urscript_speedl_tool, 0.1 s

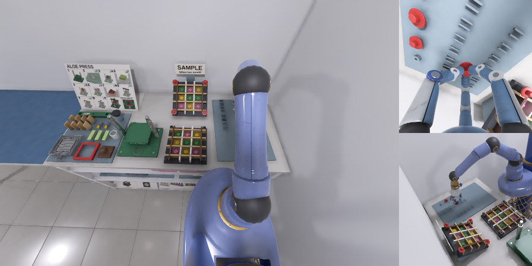R 241 633 609, 5 99 14, -100 5 3, 10, tips 0 -12 146, 13 7 146, -11 6 146. Base. Head 1 57. Camera 734, 0 84 55, 100 0 0

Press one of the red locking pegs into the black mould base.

speedl(in_tool([0.104, 0.217, -0.026, -0.02, 0.12, 0.00]), a=5)
rq_move(255)
set_thumb([0.000, 0.000, 0.000])
set_index([0.000, 0.000, 0.000])
set_middle([0.000, 0.000, 0.000])
set_base([0.000, 0.000, 0.00])
set_head([0.00, 0.00])
